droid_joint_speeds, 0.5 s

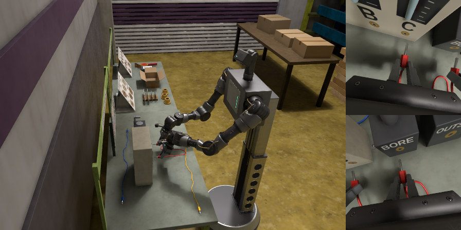R joints 25 1 -21 78 -16 -75 38, 632 -123 71, 43 6 -90, 0 -100 -7, 17. L joints 41 2 -49 63 -37 -65 85, 633 22 65, 44 -6 -90, 1 -100 7, 17. Torso joints 940. Base. Camera 826 1585 1429, -14 -83 -54, -99 16 2

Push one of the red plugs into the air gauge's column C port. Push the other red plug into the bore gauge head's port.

[0.08, -0.01, -0.04, -0.20, 0.03, 0.12, -0.02, 0.92, 0.04, -0.03, -0.05, -0.15, 0.09, 0.10, -0.06, 0.92, 0.000, 0.000, 0.000, 0.000]
